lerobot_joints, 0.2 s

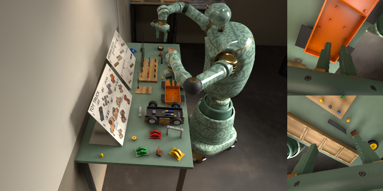R joints 123 50 -93 108 -116 121 -29, 483 -235 222, 1 -1 -100, 73 -68 1, 71. L joints 106 52 -93 129 132 -110 38, 386 196 107, -9 1 -100, -96 -27 9, 17. Torso joints 232. Base. Camera 486 1338 1017, 6 -75 -66, -100 -8 0
{"right_j1.pos": 122.9, "right_j2.pos": 50.0, "right_j3.pos": -93.3, "right_j4.pos": 108.0, "right_j5.pos": -115.8, "right_j6.pos": 120.6, "right_j7.pos": -29.5, "right_grip.pos": 64, "left_j1.pos": 106.4, "left_j2.pos": 51.9, "left_j3.pos": -93.0, "left_j4.pos": 129.4, "left_j5.pos": 132.2, "left_j6.pos": -109.5, "left_j7.pos": 38.5, "left_grip.pos": 16, "t1.pos": 232.0, "forward.pos": 0.0, "left.pos": 0.0, "turn_left.pos": 0.0}

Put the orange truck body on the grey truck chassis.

{"right_j1.pos": 122.9, "right_j2.pos": 50.0, "right_j3.pos": -93.2, "right_j4.pos": 108.0, "right_j5.pos": -115.8, "right_j6.pos": 120.6, "right_j7.pos": -29.4, "right_grip.pos": 64, "left_j1.pos": 101.5, "left_j2.pos": 46.2, "left_j3.pos": -91.5, "left_j4.pos": 131.2, "left_j5.pos": 123.5, "left_j6.pos": -107.8, "left_j7.pos": 32.7, "left_grip.pos": 16, "t1.pos": 232.0, "forward.pos": -0.1, "left.pos": -0.1, "turn_left.pos": 0.0}
